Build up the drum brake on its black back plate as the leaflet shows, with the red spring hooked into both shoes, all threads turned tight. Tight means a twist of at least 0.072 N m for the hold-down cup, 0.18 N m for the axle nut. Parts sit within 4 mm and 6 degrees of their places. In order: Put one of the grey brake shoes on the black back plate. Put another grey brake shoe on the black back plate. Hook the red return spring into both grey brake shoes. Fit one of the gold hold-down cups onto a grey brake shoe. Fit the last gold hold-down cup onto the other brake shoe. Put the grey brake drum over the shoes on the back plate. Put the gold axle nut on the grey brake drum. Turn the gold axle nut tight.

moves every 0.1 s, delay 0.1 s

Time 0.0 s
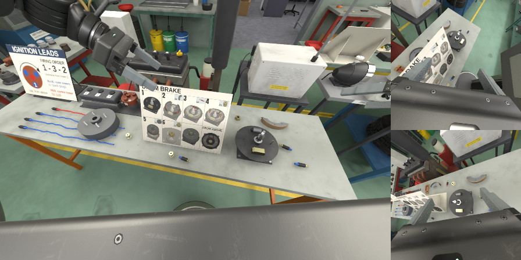C554 R615565323475568569592538497110e657537222 L475554334575567501509491401110e374534304

hold
R500498500 L500498500
R500494500e500494500 L500494500e500494500
R500488500e500487500 L500487500e500487500
R500481500e500480500 L500481500e500481500
R499476499e500478501 L500476499e500477500
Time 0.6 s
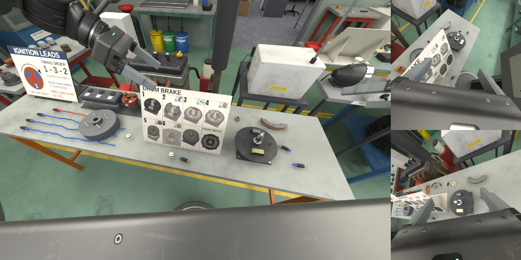C554 R615565323475568569592538496110e657537222 L475553334575567501509491401110e374534304

R499472499e500477502 L500473499e501475500
R500475500e500478501 L500474500e501476500
R500477500e500479501 L500477500e500478500
R500478500e500479500 L500479500e500478500
R500479500e500478500 L500480500e500479500
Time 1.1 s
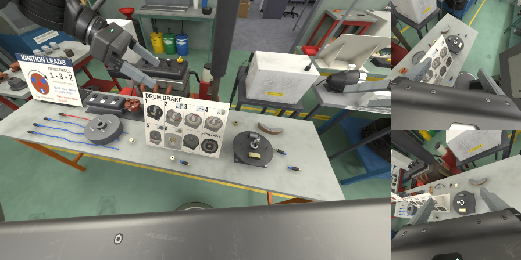C554 R615563323475568569592538497110e657537222 L475552334575567501509491401110e374533304

R500480500e500478500 L499479500e500479500
R500478500e500477500 L499478500e500478500
R500476500e500477500 L500476500e500477500
R500476500e500477500 L500477500e500477500
R500478500e500478500 L500478500e500478500
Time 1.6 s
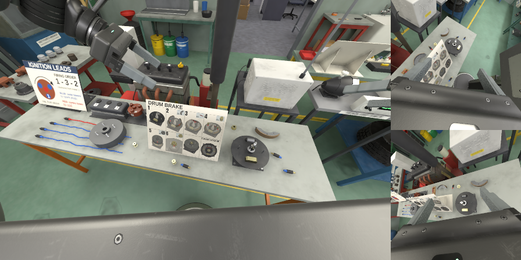C554 R615563323475568569592538496110e657537222 L475552334575567501509491401110e374533304

R500479500e500478500 L500479500e500478500
R499478500e500477500 L500478500e500478500
R499477500e500477500 L500477500e500477500
R500478500e500478500 L500479500e500479500
R500482500e500479498 L500482500e499481500
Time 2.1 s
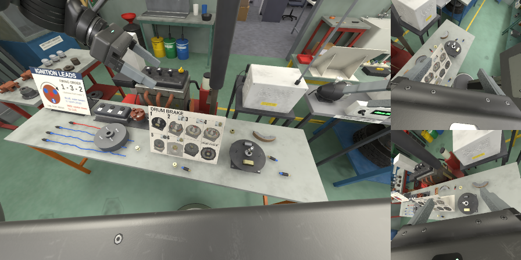C554 R615563323475568569592538496110e657538222 L475552334575567501509491401110e374534304

R500489500e500484498 L500489500e499486500
L500495500
hold
hold
hold
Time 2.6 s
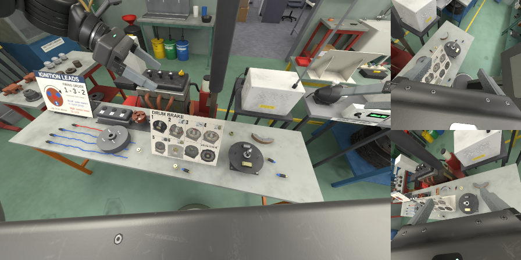C554 R615565323475568569592538496110e657537222 L475554334575567501510491401110e374534304

hold
R510496500501504499460 L492505501499497502460
R522492502502508498460 L483513504497493504460
R534488513505513498460 L472522507495489507460
R540487527507516499465 L464528509494486509462
R541490541508517500500 L460531512493484510500
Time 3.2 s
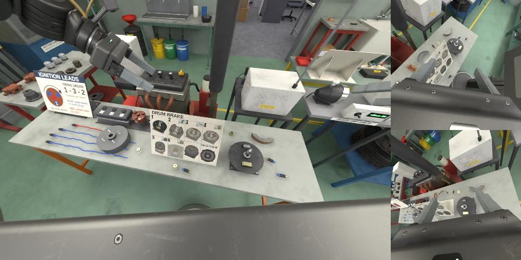C554 R625562327485565575592537486076e657537222 L467560336570572506521488403078e369535301

R538494549508516501500 L460532513493483510500e486496484
R533501554508516502500 L461531513495482510500e486494483
R527507555507515503500 L460531512496482509500e486495482
R520514553506514503500 L460531510496482508500e488498484
R515520553505514504500 L459531510496481508500
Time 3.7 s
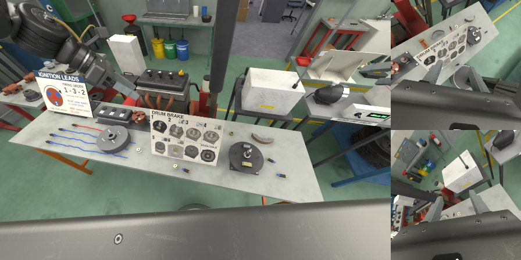C554 R641562351504555583584543468062e659544242 L447576342554583517551484415062e362535292

R510527551504513504500 L459530511498481508500e490501487
R506533549502513505500 L460530512498481507500e490501487
R502539544500512505500 L460530512499481506500e491504488
R498544540499512505500 L460530511500480506500
R495548535498512504500 L460530510501480506500
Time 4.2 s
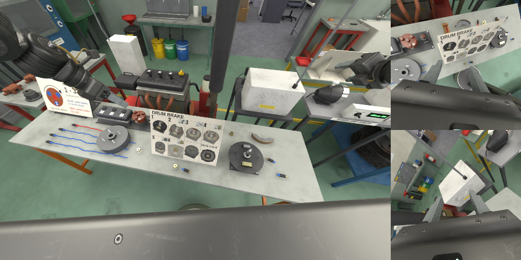C554 R646578375518553583572550452062e657558265 L427592348536589529578489438062e357537286

R492550531497512504500 L459530510501480506500
R489552526496511503500 L459529511502480505500
R487555522495511503500 L459530511503480504500
R486556516495511503500 L460529511504480503500
R484557511494511502500 L460529511504480503500
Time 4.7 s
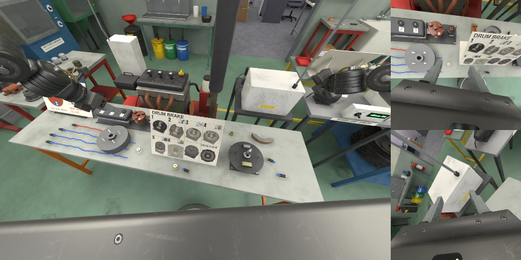C554 R642603389529560574558551436062e648572283 L406607354516590540595497468062e353545281

R483558506492511501500 L460529511505480503500
R483557503491511501500 L460529511506481503500
R483557498491511501500 L461530511507481502500
R482557494491510500500 L461530510508481502500
R482556489490510498500e473522521 L463531510509481501500
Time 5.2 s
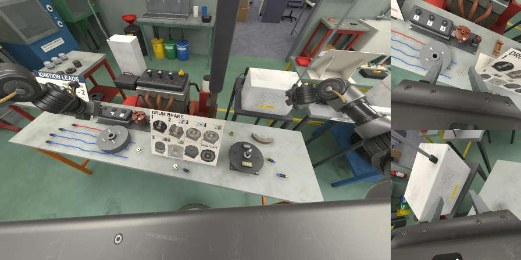C554 R633633391540570558543542420062e636585295 L386622360497586551600502502062e350553277

R482556484489510498500 L464531509509482501500
R483553480488510497500 L471528508508485500500
R484553476487510496500 L479524506507488500500
R485551471486510495500 L488519504506491500500
R487548467486510495500 L493515502505494500500
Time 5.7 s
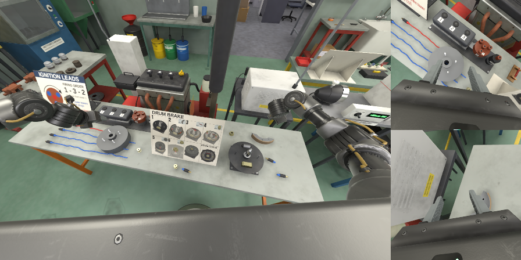C554 R626657383551577538531525408062e624595302 L372635363483579558596501527062e349560274

R490539469488508495500 L498509501503496500500
R493531473490506495500 L500505500
R496521479492505495500 L501501500501499500500
R497515484494504496500
R499509490496502498500
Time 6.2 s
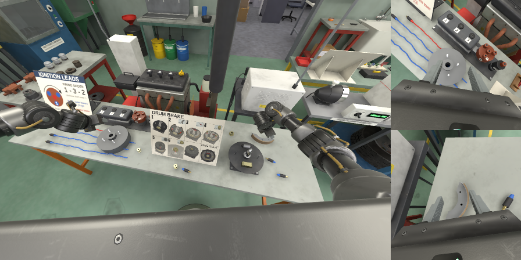C554 R621677368562577514519503402062e609606306 L370640364478577560594500534062e350563274

R500505494498501499500 L500500500
R500502497
hold
hold
hold
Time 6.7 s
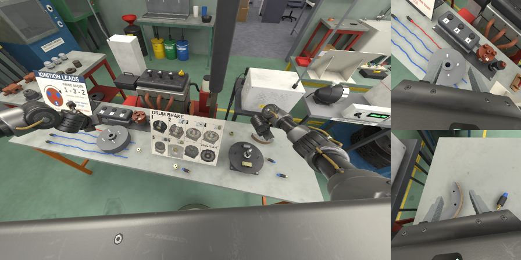C554 R621679366563577512518500402062e608607306 L370640364478577561594500534062e350563274

R502506501
R504513502
R507520502
R508523503500500500500
R509522503
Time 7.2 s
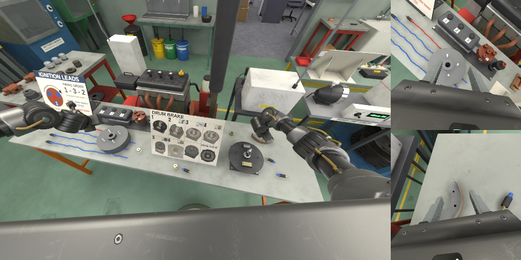C554 R623686367563577511517500401062e608607306 L370640364478577561594500534062e350563274

R507519502
R506518501
R505517501
R505513501
R504510501
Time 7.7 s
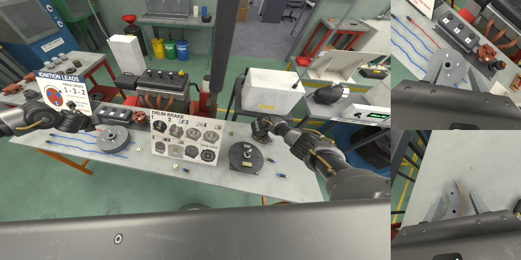C554 R626695368563577511517500401062e605608307 L370640364478577561594500534062e350563274

R503507500
R501504500
R501502499
hold
R500500500
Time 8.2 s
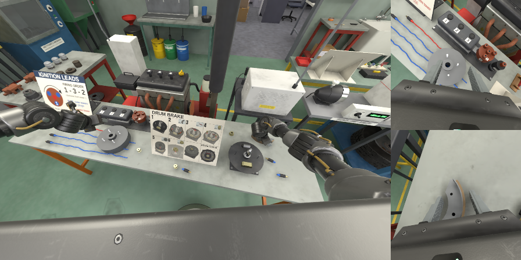C554 R627697368563577511517500402062e605609307 L370640364478577561594500534062e350563274

R500500500500500500465
hold
R500500500
hold
hold
hold
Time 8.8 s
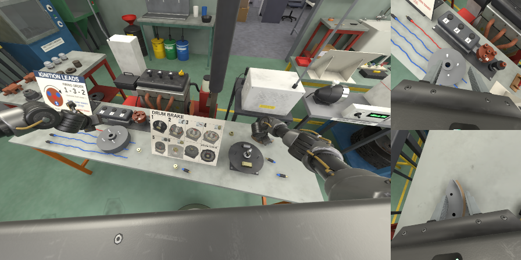C554 R627697368563577511517500402039e604609307 L370640364478577561594500534062e350563274

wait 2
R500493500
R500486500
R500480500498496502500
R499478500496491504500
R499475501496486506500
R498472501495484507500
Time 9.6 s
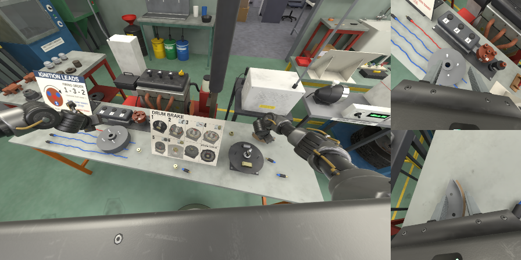C554 R626689368560579514526498403039e613605304 L370640364478577561594500534062e350563274

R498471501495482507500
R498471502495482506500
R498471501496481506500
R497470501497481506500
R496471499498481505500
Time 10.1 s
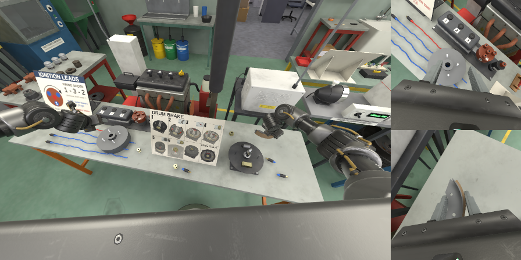C554 R625675369545586525555495416039e627596299 L370640364478577561594500534062e350563274

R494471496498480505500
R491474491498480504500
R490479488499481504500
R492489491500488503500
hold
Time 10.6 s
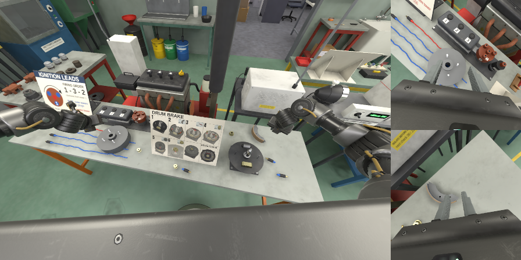C554 R622663366530589534577498437027e636589293 L370640364478577561594500534062e350563274

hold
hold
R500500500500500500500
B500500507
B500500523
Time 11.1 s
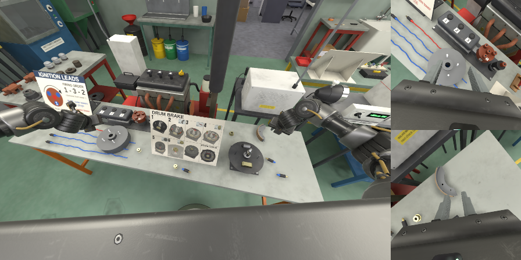C554 R621662365528589535580499440027e637589291 L370640364478577561594500534062e350563274

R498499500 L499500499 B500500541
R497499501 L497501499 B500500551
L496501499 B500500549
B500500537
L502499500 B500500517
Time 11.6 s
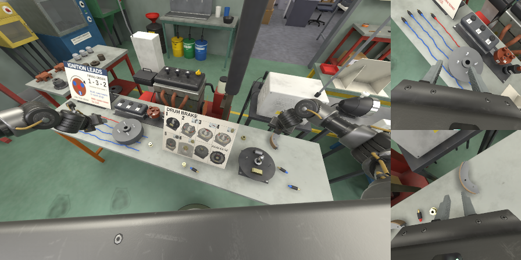C554 R621662365528589535580499440027e637589293 L370640364478577560594500534062e350563272

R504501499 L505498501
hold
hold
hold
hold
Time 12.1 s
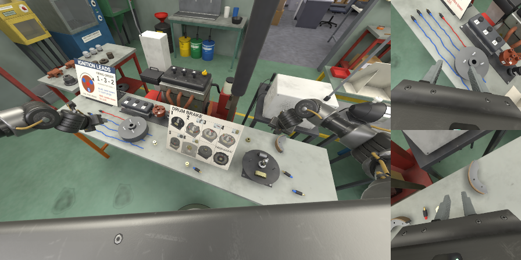C554 R621662365527589535580499440027e637589291 L370640364478577561594500534062e349563274

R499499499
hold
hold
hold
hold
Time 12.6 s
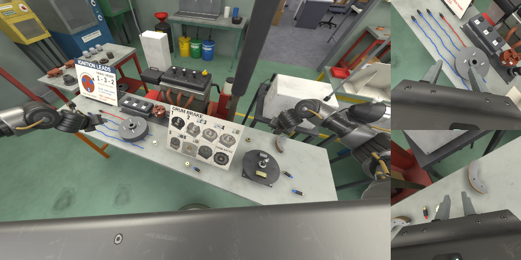C554 R621662365528589535580499440027e637589291 L370640364478577561594500534062e349563274

R500495499498497500535
R503492498495495500500
R510497496492491501500
R516507493490489502500
R519515492489487503500
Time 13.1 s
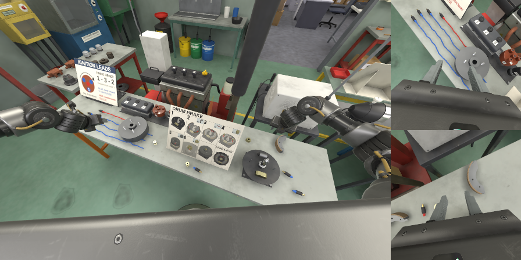C554 R624661364524592531585495448056e639586291 L370640364478577561594500534062e350563274

R519518492489487503500
R517519492490486503500
R516519492490486503500
R516519492490486503500
R516519493490486504500
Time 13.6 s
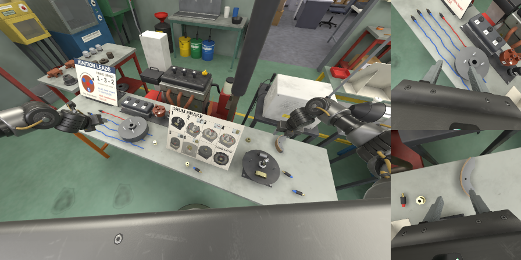C554 R633670360513598517595492471062e638586292 L370640364478577561594500534062e350563274

R516520493490486505500
R515520493491486505500
R513517493493488504500
R511513495495490503500
R508509497496493502500
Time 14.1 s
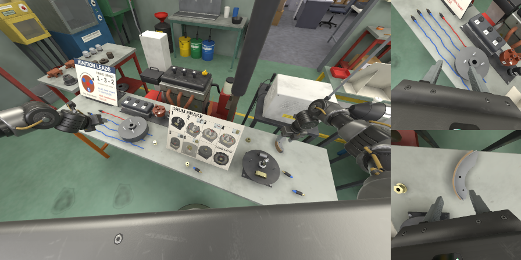C554 R640679356503600504600497494062e632587298 L370640364478577561594500534062e349563274

R505507498497495502500
R503504499498497501500
R502502498
hold
R501500499500500500500
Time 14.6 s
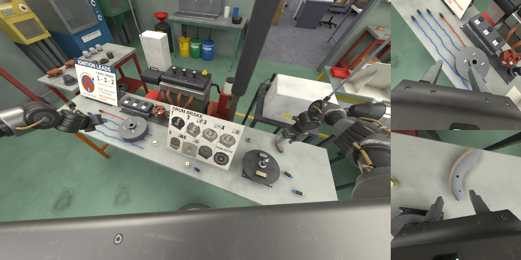C554 R642682355500600500600500501062e629588302 L370640364478577561594500534062e350563274

hold
hold
hold
R500507501
R500514501
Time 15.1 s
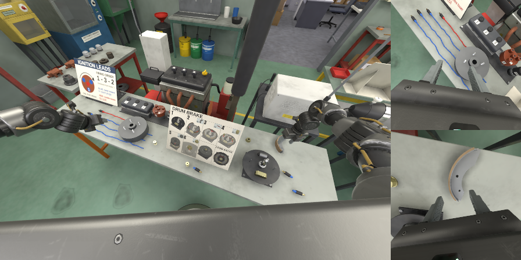C554 R642682355500600500600500501062e629588302 L370640364478577561594500534062e350563274

R500520500
R500522500500499500500
R500522500
R500519500500500500500
R500516500
